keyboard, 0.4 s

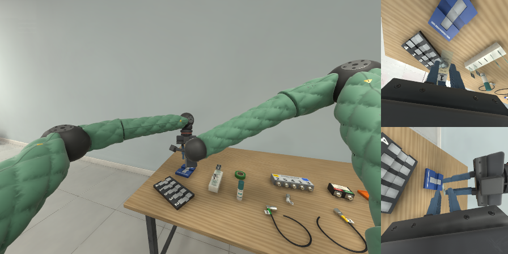R -16 329 598, -18 59 79, -2 -80 60, 18. L -22 351 646, 1 94 -33, 100 0 3, 25. Camera 495, 0 26 96, 100 0 0

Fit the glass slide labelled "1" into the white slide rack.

R> a2 f10 w12 i2 L> x6
